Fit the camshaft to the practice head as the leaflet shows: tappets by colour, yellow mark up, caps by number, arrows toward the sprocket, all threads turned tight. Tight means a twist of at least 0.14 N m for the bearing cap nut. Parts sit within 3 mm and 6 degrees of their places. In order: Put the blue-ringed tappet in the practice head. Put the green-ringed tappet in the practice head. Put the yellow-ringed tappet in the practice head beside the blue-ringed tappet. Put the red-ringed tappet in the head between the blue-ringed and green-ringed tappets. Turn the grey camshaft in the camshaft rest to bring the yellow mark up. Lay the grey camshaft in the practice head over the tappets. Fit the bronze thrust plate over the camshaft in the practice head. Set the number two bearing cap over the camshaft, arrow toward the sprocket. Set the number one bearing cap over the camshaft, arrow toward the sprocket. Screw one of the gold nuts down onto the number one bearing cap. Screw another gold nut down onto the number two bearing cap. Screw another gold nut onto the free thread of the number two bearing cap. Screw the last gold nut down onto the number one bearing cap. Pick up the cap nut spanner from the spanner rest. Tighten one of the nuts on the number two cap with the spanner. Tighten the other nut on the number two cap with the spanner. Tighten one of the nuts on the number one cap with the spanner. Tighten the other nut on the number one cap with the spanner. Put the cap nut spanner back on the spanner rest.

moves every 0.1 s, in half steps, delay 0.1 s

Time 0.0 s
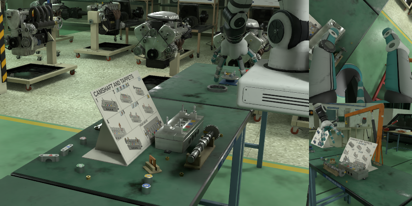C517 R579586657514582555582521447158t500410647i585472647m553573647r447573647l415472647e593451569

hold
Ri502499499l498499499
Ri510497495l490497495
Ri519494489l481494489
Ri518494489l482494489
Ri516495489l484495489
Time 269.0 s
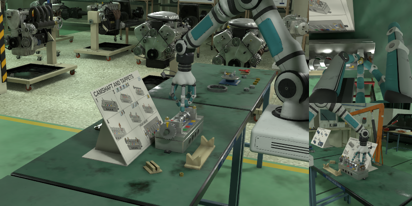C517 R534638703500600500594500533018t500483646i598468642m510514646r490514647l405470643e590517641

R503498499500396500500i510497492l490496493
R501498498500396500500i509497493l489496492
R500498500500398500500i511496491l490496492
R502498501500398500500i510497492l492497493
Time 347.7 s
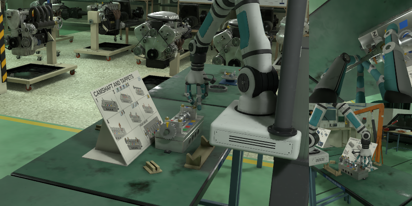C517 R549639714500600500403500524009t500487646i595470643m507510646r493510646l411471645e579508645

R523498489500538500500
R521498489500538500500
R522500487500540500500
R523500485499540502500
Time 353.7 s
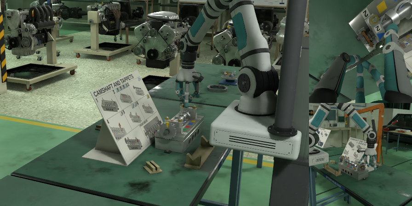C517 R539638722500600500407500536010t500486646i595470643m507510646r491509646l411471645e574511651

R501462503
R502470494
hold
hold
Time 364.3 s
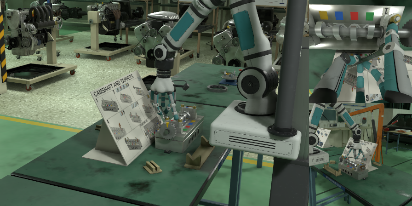C517 R511639674500600500404500472010t500487646i595470643m508511646r492509646l411471645e570506631

R515498493500516500500
R524500498500530500500
R528500500500536500500
R528498500500538500500
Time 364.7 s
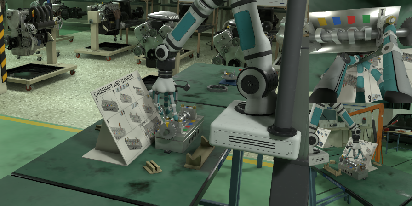C517 R513639674500600500401500483010t500487646i593470644m507511646r492509646l411471645e572505630

R527498497500538500500
R527500495498538499500
R528500493498538499500
R529500491500538500500
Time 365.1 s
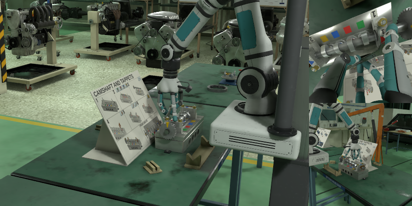C517 R518639674500600500401500510010t500487646i594470644m507511646r492510646l411471645e575504629

R527498491500538500500
R526498488498538499500m494478486r504481489
R526500486498540499500
R526500486500540500500
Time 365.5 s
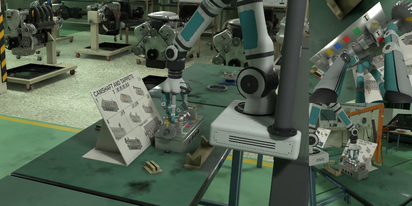C517 R523639672500600500407500537010t500487646i595470644m507511646r492510646l411471645e578503627

R525500484500538500500
R524500481498534499500
R518500485498522499500
hold
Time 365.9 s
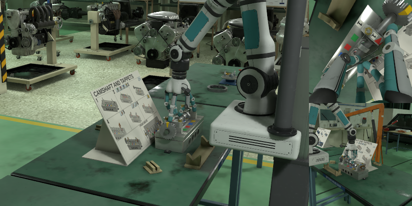C517 R527639670499600501421499561010t500488646i595470644m508511646r493511646l411471645e581502624

R507500494499502497500
R507500494
hold
hold
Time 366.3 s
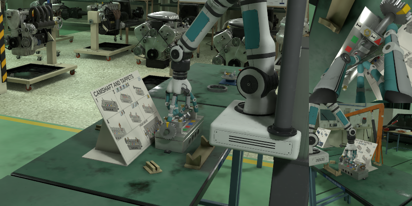C517 R527639670500600501423499564010t500488646i595470644m508511646r493511646l411471645e581502624

R503500497498492499500
R499500502498484499500
R504500508
R508500512500496500500
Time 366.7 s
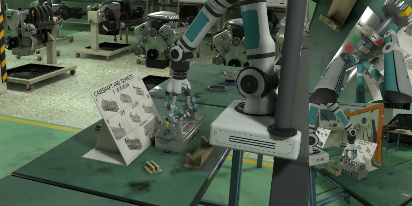C517 R527639670500600500419500559010t500488646i595470644m508511646r493510646l411471645e581502625

R513498518500498500500
R516498521
R514498520
R508494514
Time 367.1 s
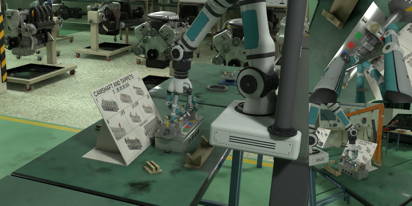C517 R529639674500600500419500558010t500488646i595470644m508511646r492510646l411471645e581502626

R502474507502498501500
R499448504504492501500
R488426504510468508500
R475416505518444515500
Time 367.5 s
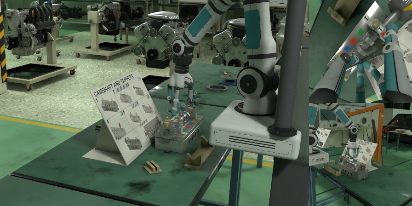C517 R529632675498600502416498554010t500487646i595470644m508511646r492510646l411471645e584502623

R467418507525432518500t500525482m494477485r505481489
R467428507529432515500
R476460506524446511500
R483492505515466506500
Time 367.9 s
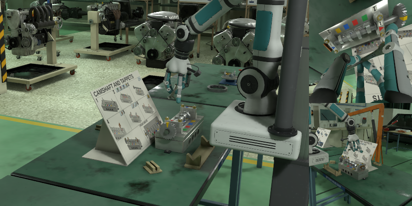C517 R521615677483597516402481506010t500487646i595470644m508511646r493510646l411471645e596501611

R492504504507484503500
hold
hold
hold
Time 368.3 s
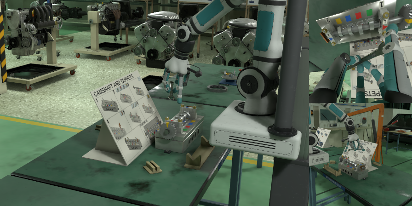C517 R520616678479596519402480495010t500487646i595470644m508511646r493510646l411471645e598501610

B496501500
B485502500
B475503500
R508496496 B474503500
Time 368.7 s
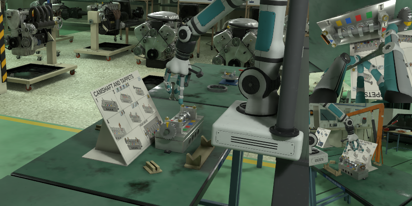C517 R522616676479596518402480495010t500487646i595470644m508511646r493510646l411471645e600501609

B484502500
hold
hold
hold
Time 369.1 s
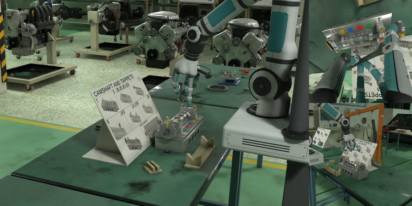C517 R528616672479596519402479495010t500487646i595470644m508511646r493510646l411471645e607501605

hold
hold
hold
hold
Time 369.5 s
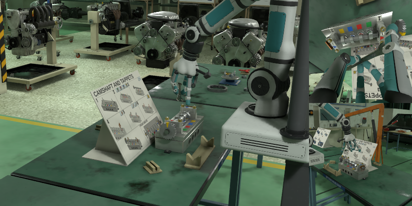C517 R528616673479596519402479495010t500487646i595470644m508511646r493510646l411471645e606501605

R499518502493500491500
R499540504485500484500
R496558505477500475500
R496566505476500472500
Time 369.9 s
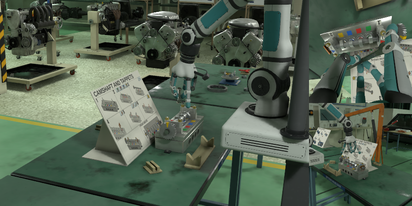C517 R528622673487598511401487496010t500487646i595470644m508511646r493510646l411471645e601501610

R497560503482500480500
R501544503491500490500
R504522500
hold
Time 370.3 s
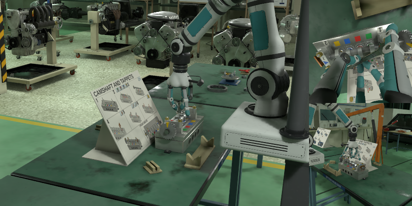C517 R528633673500600500400500497010t500487646i595470644m508511646r493510646l411471645e586503622

hold
hold
R503508503498506499500
R505518504498514499500
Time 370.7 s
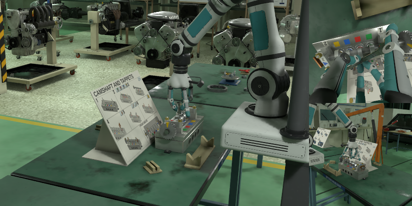C517 R528634673500600500400500497010t500487646i595470644m508511646r493510646l411471645e586503623

R506520502
R504516500
R504510495
R505504493500502500500
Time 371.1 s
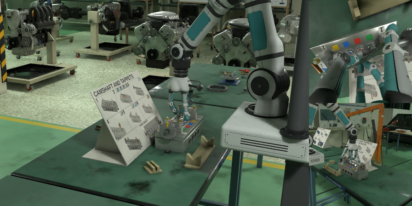C517 R528638673500600500400500503010t500487646i595470644m508511646r493510646l411471645e583504625

R505500493500506500500
R504498495500508500500
R500498496499496502500
R497498497499484502500
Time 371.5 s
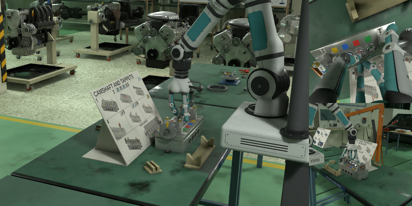C517 R529638672500600499400500507010t500487646i595470644m508511646r493510646l411471645e583504625

R499498497500494500500
R504498495500510500500
R505500493500508500500
R504502495500498500500
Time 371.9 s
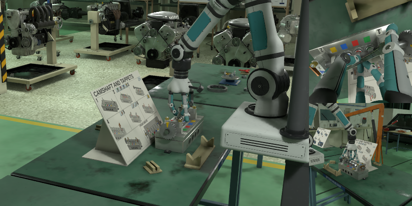C517 R529638671500600499400500505010t500487646i595470644m508511646r493510646l411471645e584504624

hold
hold
hold
R502500494
R504500489500502500500
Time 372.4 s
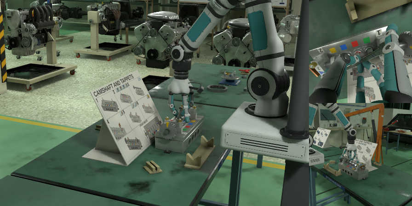C517 R529639670500600499400500503010t500487646i595470644m508511646r493510646l411471645e584504624

R512498490502516501500
R521498495500530500500
R525498495500536500500
R526498493500538500500
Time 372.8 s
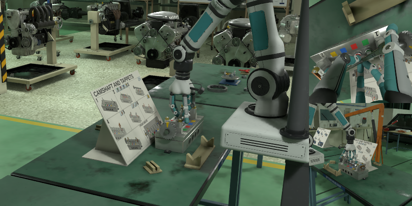C517 R531639669500600500401500514010t500487646i595470644m508511646r493510646l411471645e585503623

R524498492500538500500
R523498489500538500500
R523498489500536500500
R522498487500536500500
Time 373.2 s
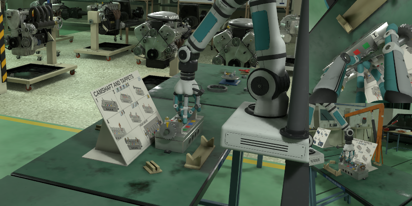C517 R536639667500600500409500541010t500487646i595470644m508511646r493510646l411471645e588503621

R523500485498538499500t500524483m493477485r505481488
R521500484498538499500
R520498482498538499500
R520498480500538500500
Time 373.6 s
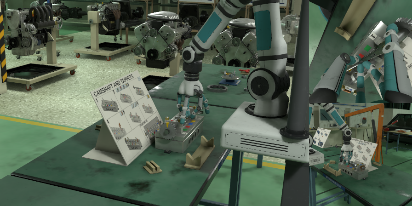C517 R540639665500600500424500565010t500487646i595470644m508511646r493510646l411471645e591502618

R519498477500538500500
R517498478498534499500
R510500485498522499500
R505500491
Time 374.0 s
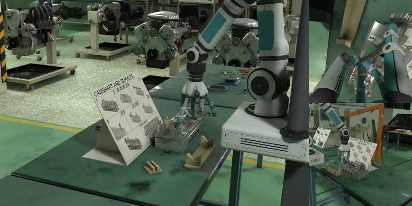C517 R543639662500600500444500583010t500488646i595470644m508511646r493511646l411471645e594501615

hold
hold
R500498500500492500500
R499498504500484500500
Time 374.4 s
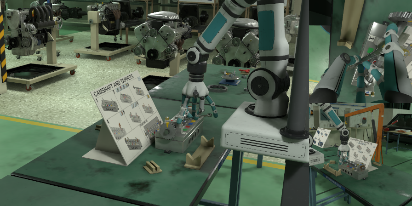C517 R543639661500600500447500585010t500488646i595470644m508511646r493511646l411471645e595501615

R502498507
R508498512
R515500516500498500500
R517500517
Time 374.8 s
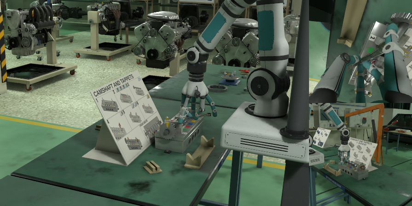C517 R543639663500600500441500581010t500487646i595470644m508511646r494510646l411471645e594501616

R516498514
R509494510
R502474507
R492450510
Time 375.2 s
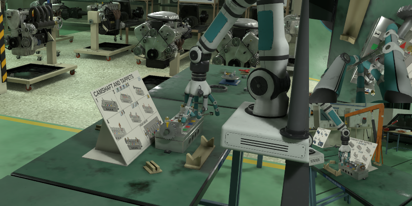C517 R546639665500600500441500581010t500487646i595470644m508510646r494510646l411471645e595501616

R461436526500504500500
R428436544501508503500
R411438556501510503500
R406436559503508503500
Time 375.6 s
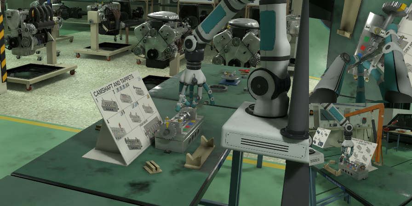C517 R538627671499600500443499582010t500487646i595470644m508510646r494510646l411471645e596501615

R406434559504504506500
R406434557505500508500
R407434555508496512500t501525483m492478485r503481490
R407436555512492513500
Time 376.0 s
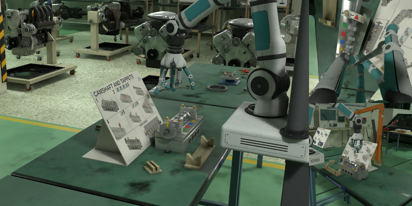C517 R517613683496600503446495584010t500487646i595470644m508510646r494510646l411471645e587503622

R407436555515486516500
R405438554515480516500
R403444554517476517500
R399456554518472515500
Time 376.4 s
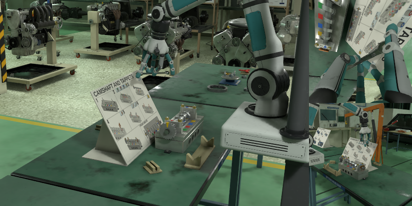C517 R496600695485598512439482577009t500486647i595470644m508510646r493509646l411471645e580505627

R393478552517466511500
R390502549516464504500
R399530543507466494500
R408552534499470487500
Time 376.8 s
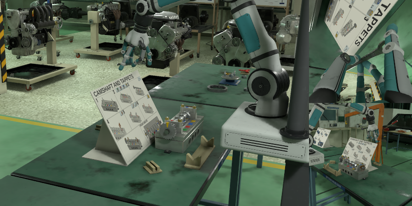C517 R473595707475595518425469558009t500486647i595470644m508510646r493509646l411471645e567512635

R424566527495476483500
R439572520494482483500t501526482m492479485r503481489
R450576514492484482500t501526482
R457588507491486484500t501526482
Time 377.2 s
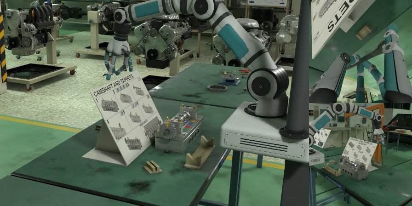C517 R456608713485598511412481544009t500486647i595470644m508510646r493509646l411471645e548530647

R461600502490488486500t501526482
R470610495492490488500t501526482
R478618485493490491500t501526482
R486616475496490494500t501526482
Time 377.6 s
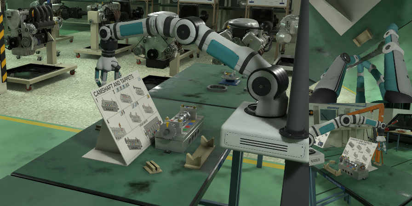C517 R447629713496600503407495536009t500486647i595470644m508510646r493509646l411471645e534554655

R493612467498492495500t501526482
R500592472499496497500t501526482
R502570484t501526482
R503538493t501526482m493479486
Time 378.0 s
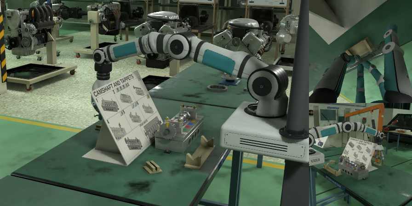C517 R445653707500600500405500531009t500486647i595470644m508510646r493509646l411471645e529566655

R503514497t501526482
Rt501526482
Rt501526482
Rt501526482
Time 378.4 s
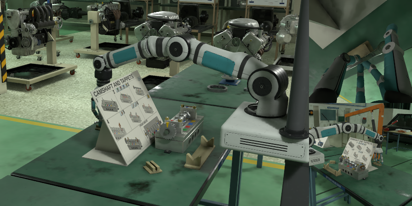C517 R445659706500600500405500531009t500486647i595470644m508510646r493509646l411471645e529568655

R502500501t501526482
R500502500t501526481
R500508500t501526481
R503514499t501526481
R503518499t501526481
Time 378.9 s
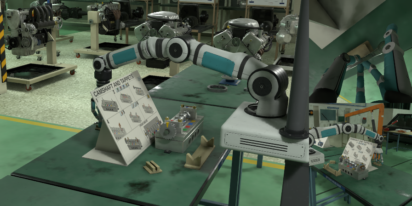C517 R445660707500600500405500531009t500486647i595470644m508510646r493509646l411471645e528569655

R503518499t502526481r502481489
R503512499t502526481
R503504499t502526481m493480486
Rt502526481
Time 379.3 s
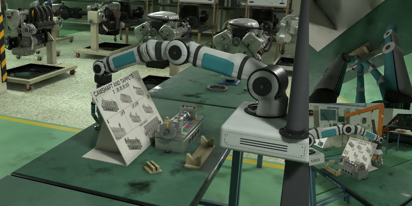C517 R445664706500600500405500531009t500486647i595470644m508510646r493509646l411471645e528571655

Rt502526481
Rt501524484i504498497m491483488r505485491
Rt501511493i502499499m497491495r501493496
R502498501500498500500t500499500i501500500m501500500r499500500
Rm501500500
R503500499500500500500m501500500r499500500
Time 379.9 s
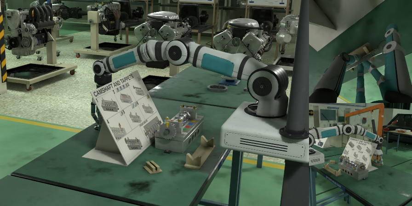C517 R445664707500600500405500530012t500484647i595469643m508511646r493510646l411471645e528572655

Rt500500499m501500500r499501500
R504498500t500499499i503499498m501502500r498502500l496499498
R504480500t500495499i506498496m504505500r495506500l492497496
R504454500t500493499i510497493m505507499r494508500l485495492
R506436496t500495500i512496491m504505500r496505500l485495490
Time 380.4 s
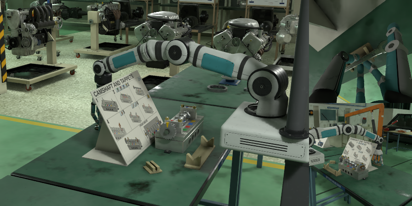C517 R445663707500600500405500531017t500482646i597469642m510513646r491513646l407470643e528571655

R510434495t500498501i510496492m501503501r498503501l488496491
R508452495i508497493m500501501l492497493
R505478498t500501500i504498496l494498495
Ri503499497
